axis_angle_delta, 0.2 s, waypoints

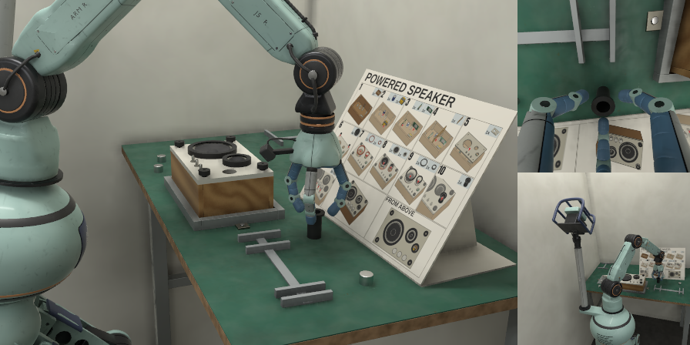R 430 -286 53, 0 0 -100, 57 82 0, 50, tips 0 -33 146, 29 16 146, -29 16 147. Base. Camera -30 -1246 481, 33 89 -32, 94 -34 0

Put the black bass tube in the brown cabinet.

position: 0.0 0.0 0.0; rotation: 0.63 0.51 0.59 0.4; gripper: 4.1; thumb: 0.0 0.4 0.0; index: -0.4 -0.2 0.0; middle: 0.5 -0.2 -0.1
base: 0.0 0.0 0.0
